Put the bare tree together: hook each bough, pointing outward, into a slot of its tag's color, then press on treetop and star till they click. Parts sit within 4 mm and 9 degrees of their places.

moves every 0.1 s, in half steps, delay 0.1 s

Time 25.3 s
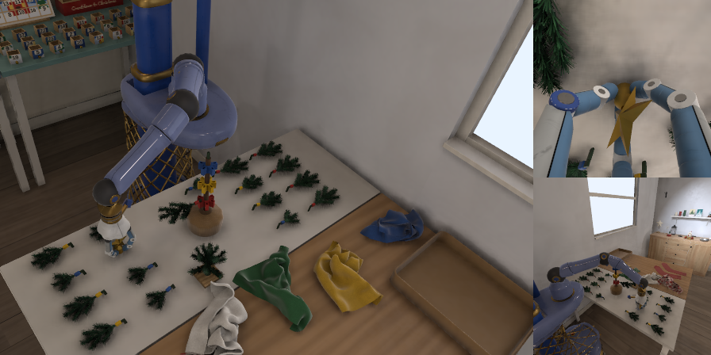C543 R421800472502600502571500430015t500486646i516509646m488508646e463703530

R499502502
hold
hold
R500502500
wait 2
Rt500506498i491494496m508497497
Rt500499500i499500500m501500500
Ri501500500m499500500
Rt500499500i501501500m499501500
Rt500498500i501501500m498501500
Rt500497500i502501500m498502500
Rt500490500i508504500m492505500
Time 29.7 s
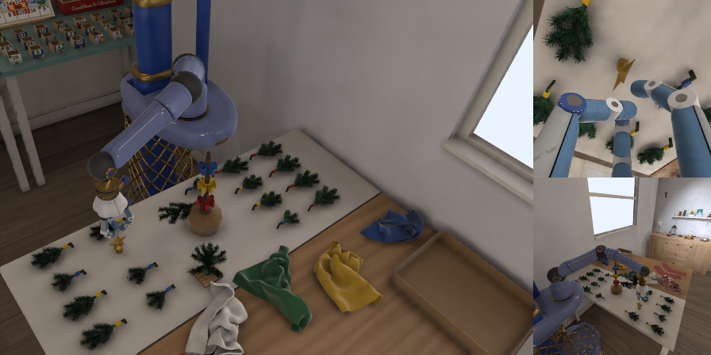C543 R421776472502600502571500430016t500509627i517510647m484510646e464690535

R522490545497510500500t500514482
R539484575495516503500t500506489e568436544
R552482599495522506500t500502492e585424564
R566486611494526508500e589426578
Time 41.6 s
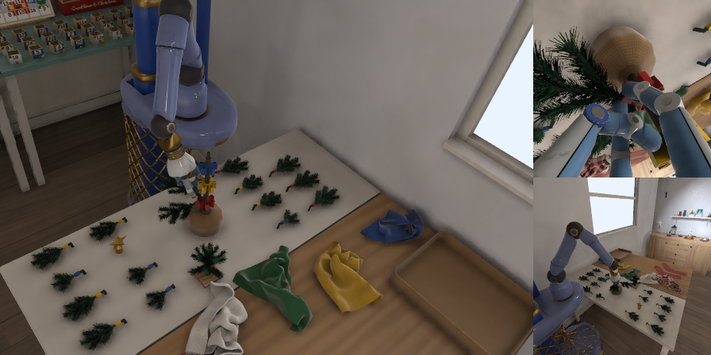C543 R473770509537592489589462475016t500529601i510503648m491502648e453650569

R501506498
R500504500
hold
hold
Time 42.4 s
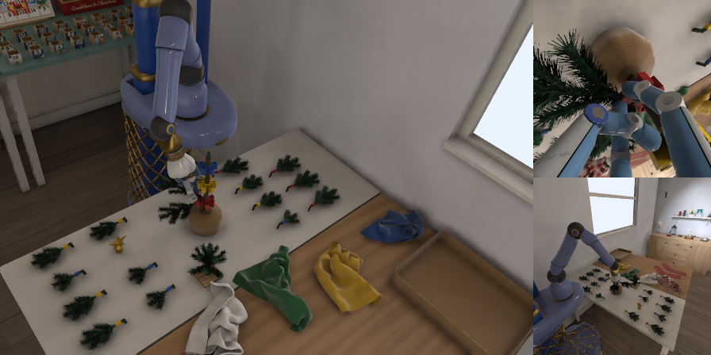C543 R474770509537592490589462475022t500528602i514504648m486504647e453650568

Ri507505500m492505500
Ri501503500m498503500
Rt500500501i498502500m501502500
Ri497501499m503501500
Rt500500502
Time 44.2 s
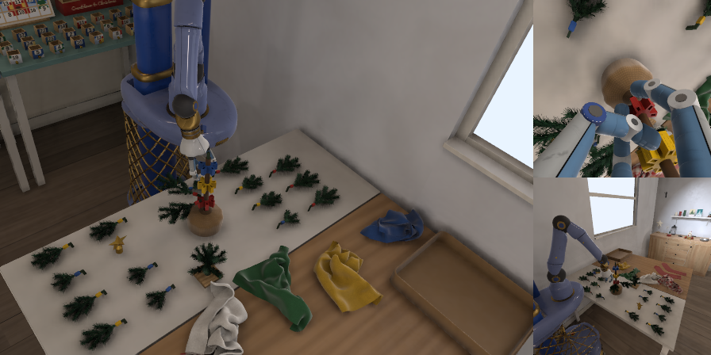C543 R480766528519598488568479430029t500529603i516509647m483509647e460642585

R576532562499560520500
R575526560494556516500
R577524560490556515500
R579522559487556512500e595518552
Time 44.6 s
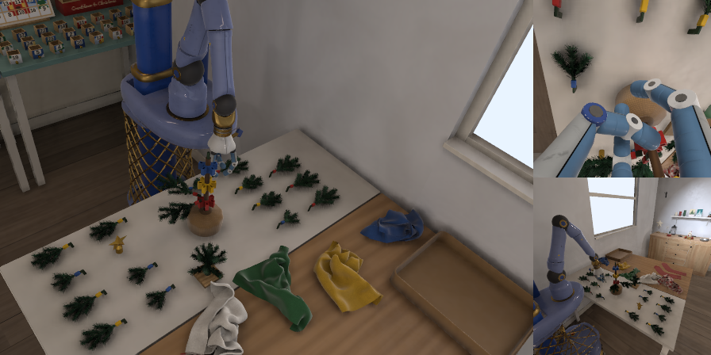C543 R495773540499599483535485408029t500529603i516509647m483509647e476642591

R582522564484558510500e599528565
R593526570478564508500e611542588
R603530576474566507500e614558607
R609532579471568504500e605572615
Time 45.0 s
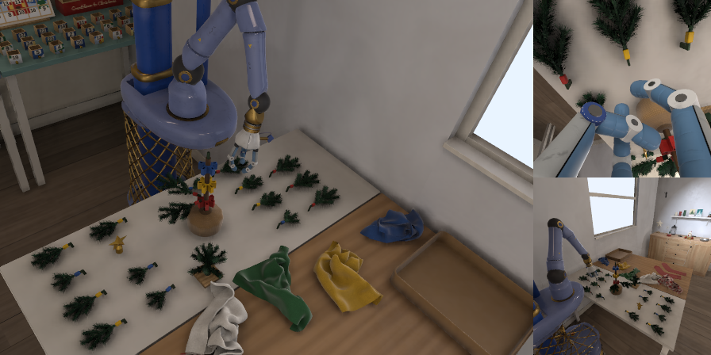C543 R514778554482595474494473404029t500529603i516509647m483509647e498648605

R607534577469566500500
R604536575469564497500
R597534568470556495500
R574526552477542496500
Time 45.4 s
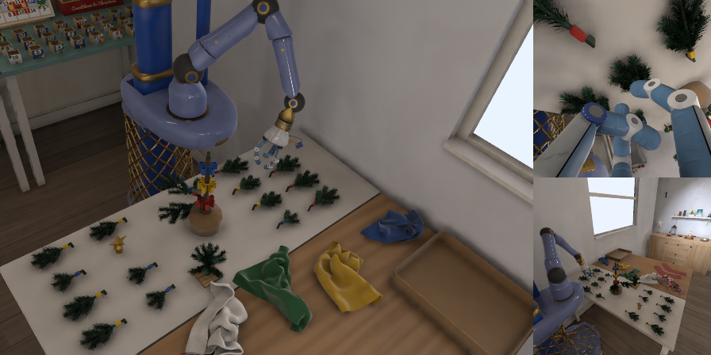C543 R538785571466587465449451430029t500529603i516509647m483509647e521671633

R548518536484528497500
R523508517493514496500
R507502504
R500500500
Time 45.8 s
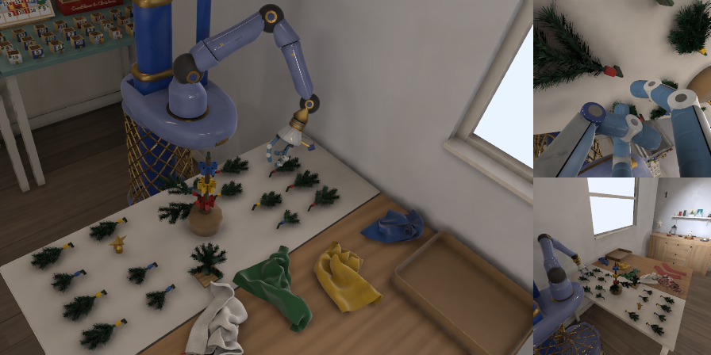C543 R545788576462585463439447441028t500528603i516509647m483509647e525678638

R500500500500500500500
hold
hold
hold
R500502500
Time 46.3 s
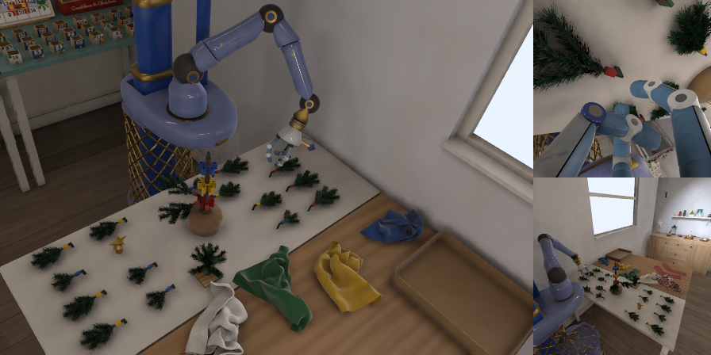C543 R545788576462585463439447441029t500529603i516509647m483509647e525678638

R507520501500498500500
R513542503
R510552503502498501500
R504548501
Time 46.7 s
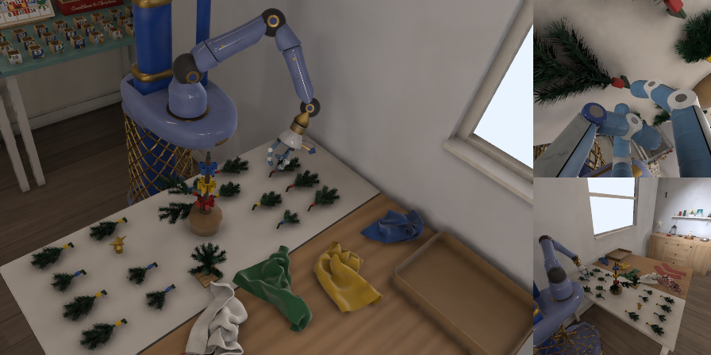C543 R547795576462585463440447440029t500529603i516509647m483509647e528683637

R500528500
hold
hold
hold
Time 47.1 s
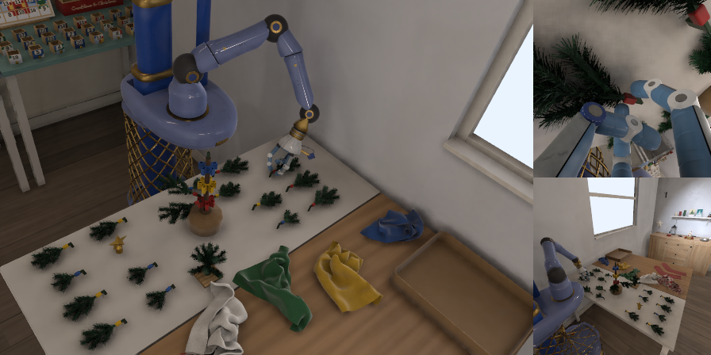C543 R547799577462585463441447440029t500529603i516509647m483509647e530686637

R500500500i492495500m508496500
Ri491495500m510495500
hold
Ri495497499m506497499
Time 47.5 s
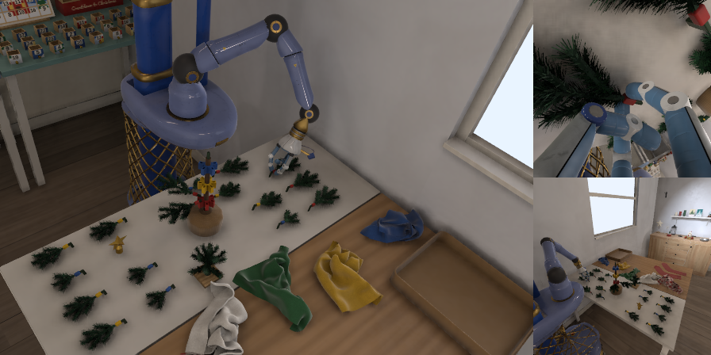C543 R547799577462585463440447440020t500529603i511506648m489506648e530686637

Ri491496498m509495497
Ri488494496m512494495
Rt500500499i485493494m514493493
Ri483493491m517493491
R500502500i482495490m518494490
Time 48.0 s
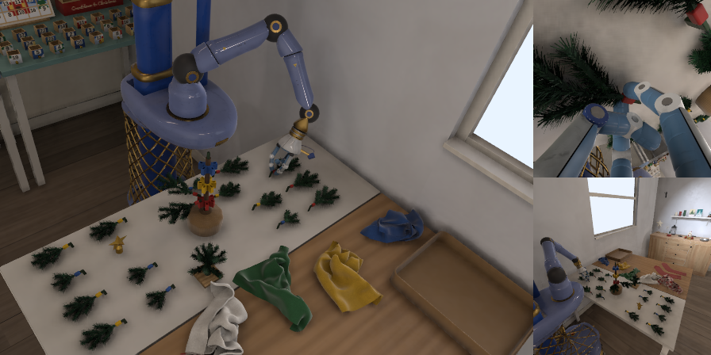C543 R547799576462585463440447440017t500529602i509503649m490504648e529686637

Ri483497491m519495490
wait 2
R500486500
R500468497
R492448485500506497500
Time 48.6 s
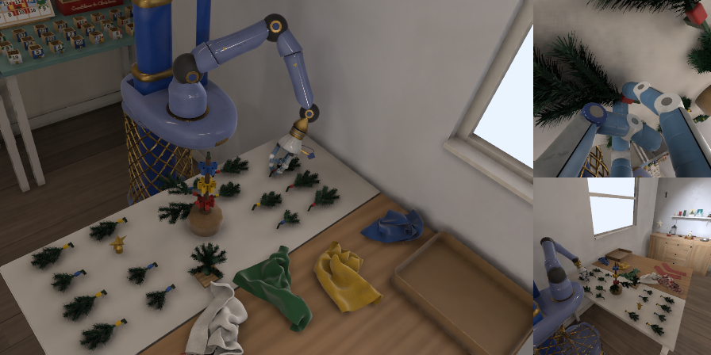C543 R547798576462585463440447440017t500528602i510503648m490503648e529685637

R483436467500514494500
R470430436501524490500
R458428410502534488500
R451434396503542487500
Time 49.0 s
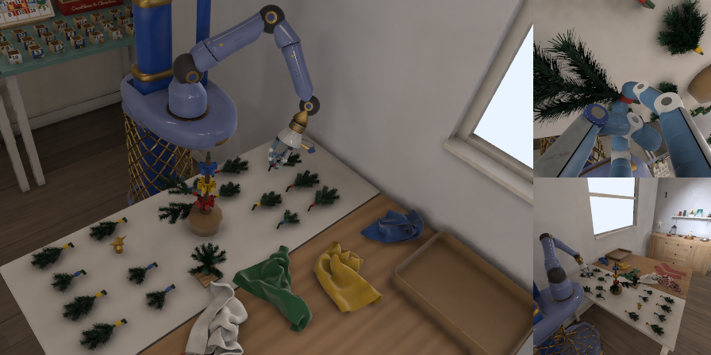C543 R542783567463587468430451448017t500529602i510503648m490503648e524672629

R450440392502544488500
R448444385502544491500
R448448385502544491500
R448450385502544491500
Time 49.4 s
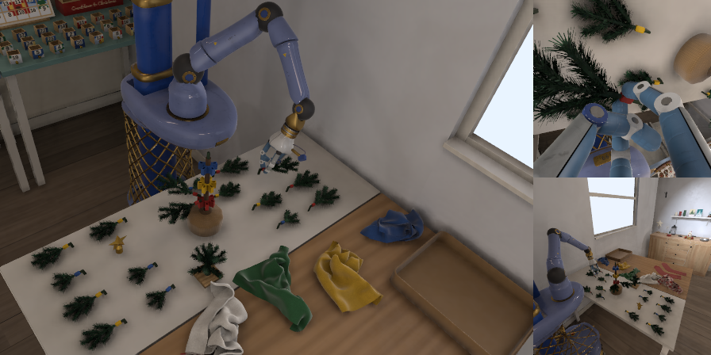C543 R532772547462590480415458469017t500529602i510503648m490503648e522667615

R446452387504544493500
R445454383502546494500
R443458384503546497500
R439464389503546500500
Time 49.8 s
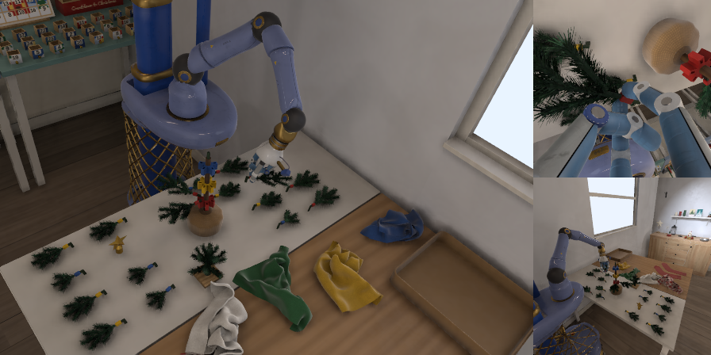C543 R520762523463593495407463498017t500528602i510503648m490503648e520668595

R433472396503542500500
R435492425503532500500
R439510454501522498500
R452524486500512500500
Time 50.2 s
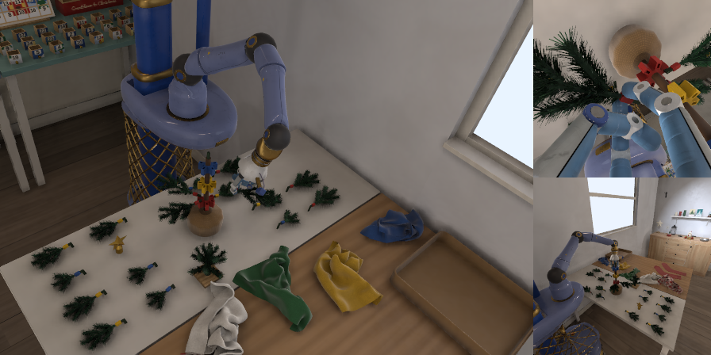C543 R507756502464593509411463525017t500529602i510503648m490503648e516675574

R461528503
R479518506
hold
R499500502
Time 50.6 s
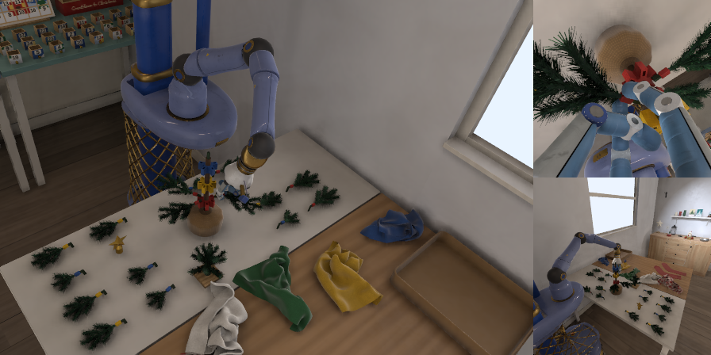C543 R499761501464593511412463530017t500528602i510503648m490503648e514676571

hold
R500500500
R500502500500498500500
R493508505498494499500
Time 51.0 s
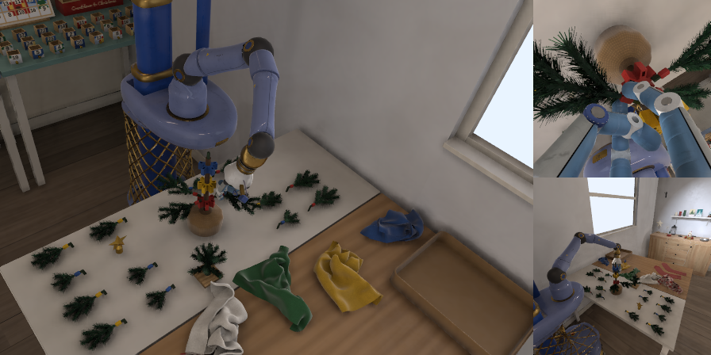C543 R498761501464593511412463529017t500529602i510503648m490503648e515676571

R486514507498490499500
R486516507
R489516504
R493512502
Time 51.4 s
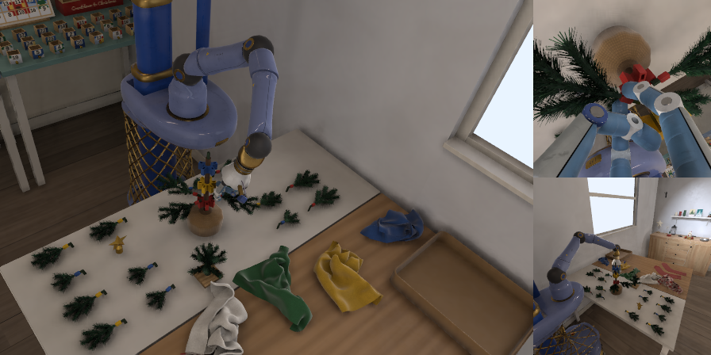C543 R496764502464593509411463525017t500529602i510503648m490503648e515675572

R497508500
R500508500
R499508502498500499500
R497506500
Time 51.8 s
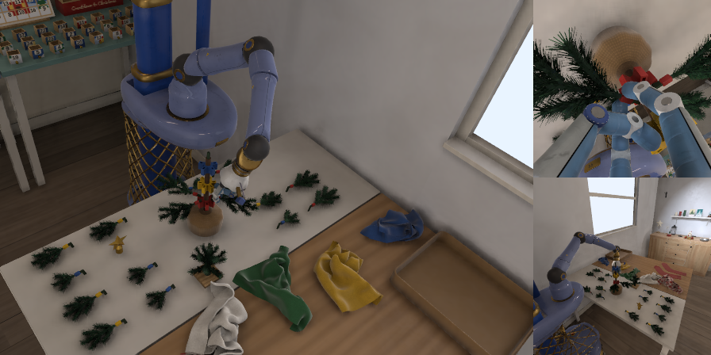C543 R496766502464593509411463525017t500528602i510503648m490503648e515676572

hold
R500500500
hold
R500500500
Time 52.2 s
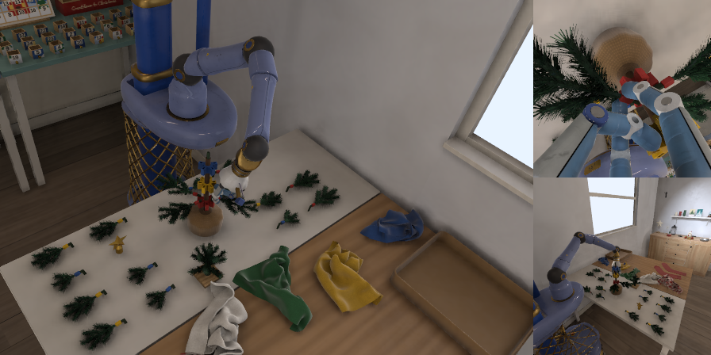C543 R495767502465593508410464525017t500529602i510503648m490502648e515676572

R498504499502500501500
R498508499505500504500
R497510500503500505500
R499512502502498504500
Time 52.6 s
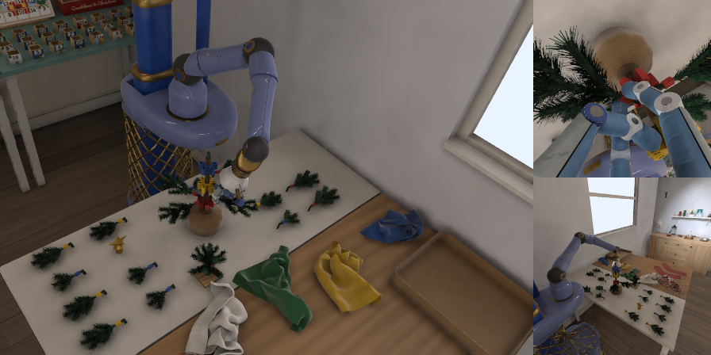C543 R495768502463592510411462525016t500528602i510502648m490502648e516678571

R499510502
R499508502502500501500
R497506500
hold
